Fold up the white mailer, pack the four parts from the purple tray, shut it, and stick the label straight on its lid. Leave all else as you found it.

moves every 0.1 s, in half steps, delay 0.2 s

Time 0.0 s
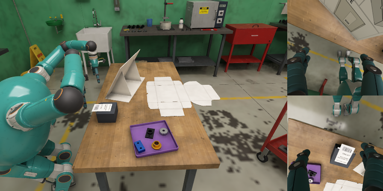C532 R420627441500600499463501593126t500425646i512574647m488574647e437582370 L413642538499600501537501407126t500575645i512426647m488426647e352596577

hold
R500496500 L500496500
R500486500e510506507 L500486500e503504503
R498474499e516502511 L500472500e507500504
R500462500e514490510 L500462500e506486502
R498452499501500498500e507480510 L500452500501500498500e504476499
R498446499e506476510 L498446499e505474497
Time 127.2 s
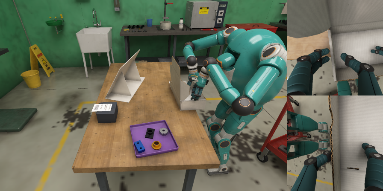C532 R602669525523596482403522492067t500497641i512576646m488588639e602610608 L582650477474597503511500599028t500523646i512478647m488478647e618622409

Lt500495500i500506500m500506500
Lt500495500i500506500m500506500
Lt500495500i500506500m500506500
Lt500495500i500506500m500506500
Lt500495500i500506500m500506500
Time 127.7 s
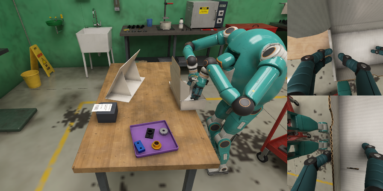C532 R602669525523596482403522492067t500497641i512576646m488588639e602610608 L582650477474597503511500599011t500515646i512487647m488487647e618622409

Lt500495500i500506500m500506500
L498506500t500495500i500505500m500505500
L498512500t500497499i500503499m500503499
L498516502t500490495i500509496m500509496
L498516502t500482490i500515492m500515493
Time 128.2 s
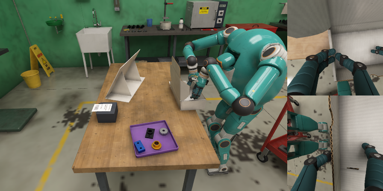C532 R602669525523596482403522492067t500498641i512576646m488588639e602610608 L582651477474597503511500599000t500507646i512495647m488494647e618622409

L498518502t500481490i500516492m500515493
L500520504t500489495i500509496m500510497
L500522506t500497499i500504499m500504500
L500522508t500502500i500499500m500500501
L500524506t500501500m500499502
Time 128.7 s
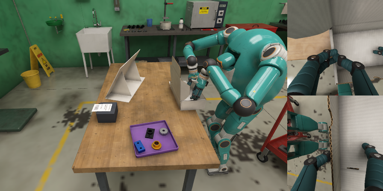C532 R602669525523596482403522493067t500497641i512576646m488588639e602610608 L582652476474596503510500599000t500503644i512498646m488498644e619622409

hold
hold
L500524506i500501500
hold
Lt500500499
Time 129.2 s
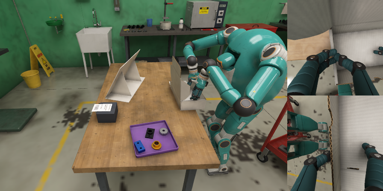C532 R603669525523596482403522493068t500497641i512576646m488588639e602610608 L581653476474597503511500599000t500505644i512497646m488498643e619623409

Lt500500499
Lt500500499
Lt500500501m500498503
L502522508t500500501
R502504512t500493505i500493501m500481508 L498518510
R502476514 L490508516i500501500
R500446510m500482507 L482498518
R496428506t500498501i500496500m500489503 L478484514t500499499
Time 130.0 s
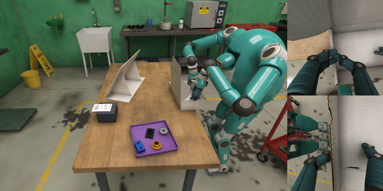C532 R603667526526595483403525494064t500493645i512570647m488578644e601610609 L581653478475597503511500599000t500506644i512497646m488499644e618623410

R498424504i500496500m500494501 L484482510
R500428504i500496500m500495500 Li500501499
R498446504i500496500m500496500 Lt500499500
R498478502i500496500m500496500
Ri500496500m500496500 Lm500501500
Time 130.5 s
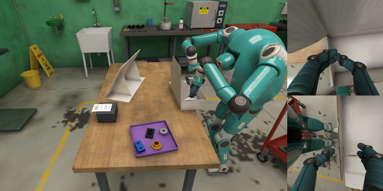C532 R602648527529594483404528495056t500491646i512564647m488564647e599600610 L577650480474597503511500599000t500506644i512498646m488496646e615622412

Ri500496500m500496500
Ri500496500m500496500
Ri500496500m500496500
Ri500496500m500496500
R502506500i500496500m500496500 L502504500m500501500
Ri500496500m500496500 L502506500
Ri500496500m500496500
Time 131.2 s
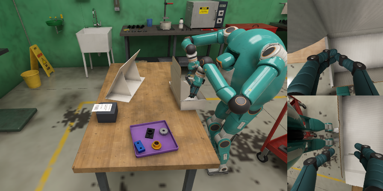C532 R602648527529594483404529495049t500491646i512556647m488557647e599600610 L577650480474597503511500599000t500506644i512497646m488497646e615622412

Ri500496500m500496500
Ri500496500m500496500 Lt500498500
Ri500496500m500496500
Ri500496500m500496500
Ri500496500m500496500
Ri500496500m500496500
Ri500496500m500495500 Lt500499499
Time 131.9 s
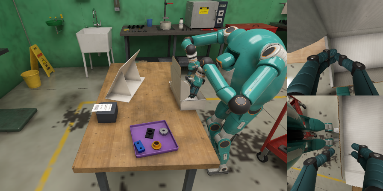C532 R602648527529594483404529495040t500491646i512548647m488549647e599600610 L577651480474597503511500599000t500505645i512497646m488497646e616622412

Ri500495500m500495500
Rm500495500
R496500506496500502500i500495500m500495500 L502500504i500501500
R478496526484502508500i500495500m500495500 L506498520498504502500t500509501i500491501m500491501
R462494548472504514500i500495500m500495500 L510496538496506502500t500519502i500481502m500482502
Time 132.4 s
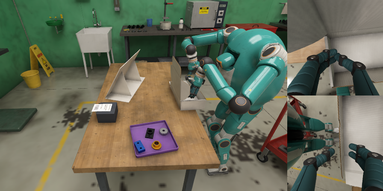C532 R602648528529594482404528495034t500491646i512542647m488542647e599600611 L578651480474597503511500599000t500506645i512497646m488497646e615622413

R455494558466504518500i500495500m500495500 L512496546496506502500t500529501i500468501m500470501
R455494560466504518500i500495500m500495500 L512498546496504504500t500525500i500474500m500477500
R455492556466504518500i500495500m500495500 L512504544496504504500t500517499i500481499m500481499
R453494556466502518500i500495500m500495500 L508512542496506502500i500491499
R449502563466502516500i500495500m500495500 L504524532
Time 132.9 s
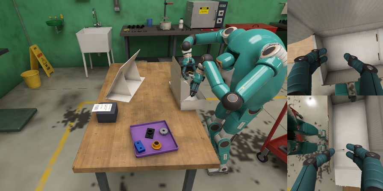C532 R590646541514588455401512492027t500491646i512535647m488535647e616600633 L580650491471596501515503599052t500536646i512466647m488468647e610623423

R441510569466500512500i500494500m500495500 L500534522498502502500t500501500
R435522573468496506500i500494500m500494500 L498536512e504508504
R429534575468492502500i500494500m500494500 L498534508m500499500
R425542571470490498500i500494500m500494500 L496528504
R419544561474488498500i500494500m500494500 L498526504
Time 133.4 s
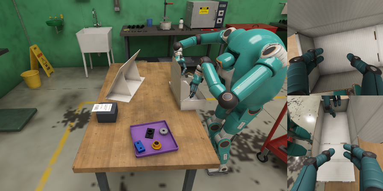C532 R574649559509571430401501488019t500491646i512527647m488527647e630605641 L580658496470595500517506598060t500539645i512462647m488462647e610626427

R414546529482490500500i500494500m500494500 L498520502
R410548495488494500500i500494500m500494500 L500518500
R412548473494494500500i500494500m500494500 L500518500
R420544463498496500500i500494500m500494500 L500518500
R451536439500498500500i500494500m500494500 L500516500
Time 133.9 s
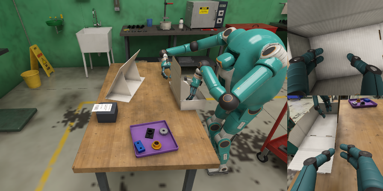C532 R552661565516557420402500480011t500491646i512518647m488519647e615616623 L580663497470596500517505598060t500539646i512462647m488462647e611628427

R487528418i500494500m500494500e474508452 L500516500
R503516436502500500500i500494500m500494500e492506480 L500518500
R502504476i500494500m500494500 L500518500
R502504498i500494500m500494500 L502520500
Ri500494500m500494500 L500516500
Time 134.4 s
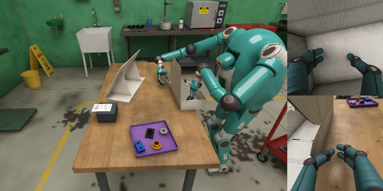C532 R546667550518557420402500479002t500491646i512510647m488510647e607617611 L580668497470596500517505598060t500539646i512462647m488462647e613630426

R500500500t500508497i500494497m500494497 L500510500
Rt500518492i500488494m500488494 L500504500
Rt500524486i500483490m500483490
Rt500517491i500488494m500488494
Rt500509496i500493497m500493497
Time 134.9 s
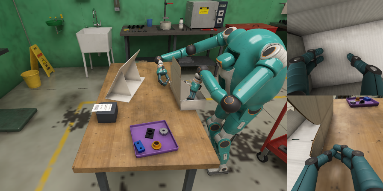C532 R546667551517557420402500479000t500498643i512503645m488503645e607617611 L580670497470596500517505598060t500539646i512462647m488462647e614631426

Rt500501499i500499499m500499499
Rt500498501i500502501m500502501
R500498500 L500496500
hold
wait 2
Ri500499500 L498502500
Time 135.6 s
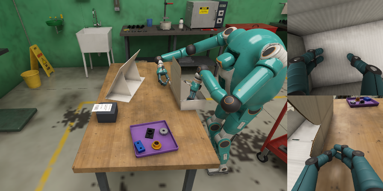C532 R546667551517557420402500479000t500496644i512505646m488505646e607617611 L580670497470596500517505598060t500539646i512462647m488462647e614630426

L498508500
L496512500
L496514500
Rm500499500 L496518498
Rt500501500 L496520498
hold
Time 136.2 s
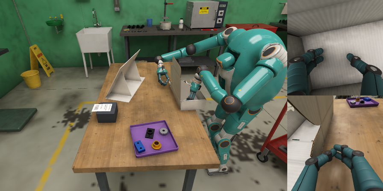C532 R546666551517557420402500479000t500496644i512504646m488505646e607617611 L579671497470595501518505598059t500539645i512462647m488462646e614631426

L496522496
Ri500498499 Lt500502501m500501501
Lm500502501
L496522496
hold
Lt500503502
R506498504
R530496510502504500500
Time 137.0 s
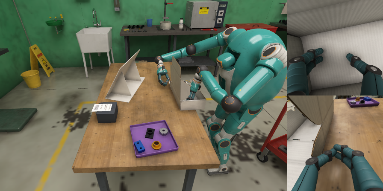C532 R547667551517557420402500479000t500496645i512504646m488505646e607617611 L579671498470595501518504598059t500538645i512462647m488461646e614631426

R554494515502508500500 L496524496m500503502
R564494511502512502500 Lt500504501
R564494499502514502500
R562494485502514500500
R556494471504518498500 L496524498
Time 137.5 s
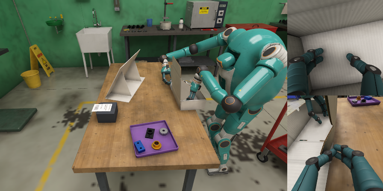C532 R558666553511559420401500486000t500496645i512504646m488505646e622619627 L579671498470595501518504598059t500538646i512462647m488461647e614631426

R548496460504526498500
R540498452502532500500t500503499i500497499m500497499e536488532 Lt500504501
R529498446502536500500t500504498e520486522
R517498442504538498500i500495498m500496498e504492508
R503498440502538498500t500505498i500495498m500496498 Lm500503501
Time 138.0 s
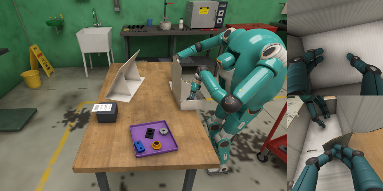C532 R572665543493562422400500509000t500497644i512505646m488504646e632617636 L579671498470595501518504598059t500538646i512462647m488462647e614631426

R489498440502538498500t500506498i500494498m500495498
R477502442502538498500t500507497m500494498 Lt500505501m500503500
R474500464502526498500t500505497i500496498m500496498
R488496512502498498500t500499500i500499500m500499500
R499492552502474500500
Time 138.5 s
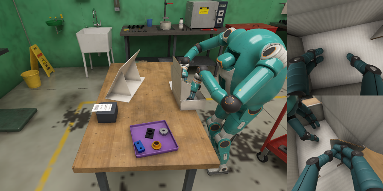C532 R570665528468564430409500542000t500497645i512503646m488504646e629624630 L579671498470595501518504598059t500539645i512462647m488462647e614631426

R507492570500464502500t500501500 Lm500502501
R509492572500464500500t500501499
R513490572500464500500i500499499
R523490576498464500500t500501500m500499500
R537490584496472500500t500502499m500499499
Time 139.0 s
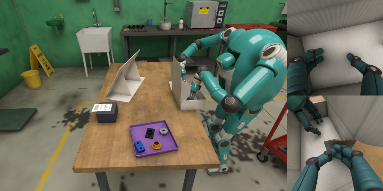C532 R572663542486565425402500519000t500496645i512504647m488504646e631611639 L579671497470595501518504598060t500539645i512462647m488462646e614631426

R547490588496480500500
R555492587496486500500t500501499 Lt500505501
R565498571494492500500t500502499
R582510539492506500500
R596518511490518500500m500498500e590464531
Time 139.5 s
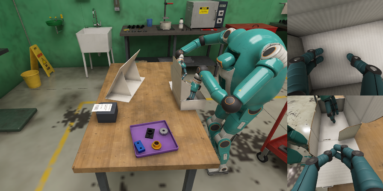C532 R585660564501562422400500499000t500496644i512504646m488504646e647604649 L579671497470595501518504598060t500539645i512462647m488462646e614631426

R602520497490522500500e590458527
R588522481492520500500e568474515
R551524449494514500500e522510500
R509522436496506500500
R470512458
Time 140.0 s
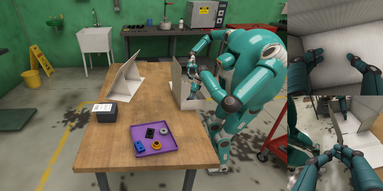C532 R610664564488556418401500514000t500496644i512504646m488504646e666598655 L579671497470595501518504598060t500539645i512462647m488462646e614631426

R446502483502496498500
R434498493504492498500 L496524498
R430496491506490498500t500501500 Lt500506501
R434496481508488500500
R440496469508488500500m500499499
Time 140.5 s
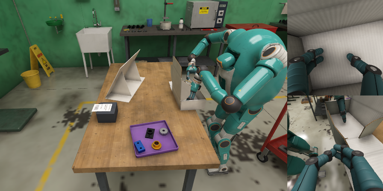C532 R600666555490556418401500512000t500496644i512504646m488504647e653606650 L579671497470595501518504598060t500539645i512462647m488462646e614631426

R448496457508488498500
R459496448510486498500
R473498438512484500500 Lt500505501
R487498434514484500500
R499500432514484500500 Lm500501501
